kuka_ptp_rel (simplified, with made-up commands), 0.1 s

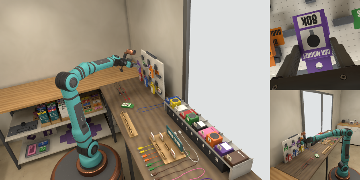R joints -39 -5 106 -65 41 78, 683 336 1077, 91 -2 -42, 3 100 0, 55. Camera 97 -1264 1759, 28 83 -48, 92 -37 -11

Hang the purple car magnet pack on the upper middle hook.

PTP_REL {A1 -0.05, A2 0.01, A3 0.02, A4 -0.21, A5 0.05, A6 0.20}
GRIP(50.9)
